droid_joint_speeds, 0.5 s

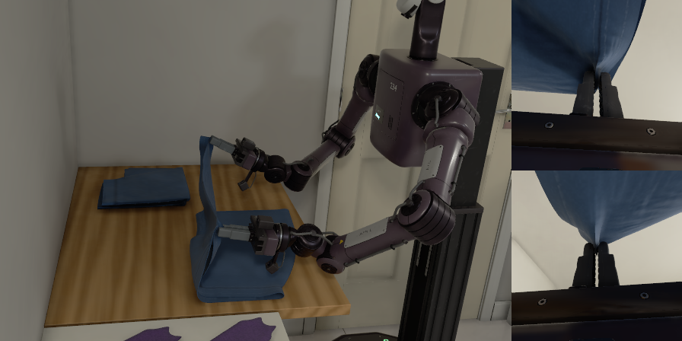R joints 9 28 -48 102 55 9 19, 580 -151 251, 90 0 44, 0 100 0, 3. L joints 44 49 -98 93 72 -22 51, 609 236 164, 99 -1 17, 1 100 0, 6. Torso joints 738. Base. Camera 811 1460 813, -20 -91 -37, -98 19 6

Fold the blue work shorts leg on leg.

[-0.28, 0.13, -0.07, 0.20, 0.08, 0.01, -0.04, 0.98, -0.01, 0.11, -0.09, 0.21, 0.01, -0.09, -0.06, 0.94, 0.001, 0.000, 0.000, 0.000]
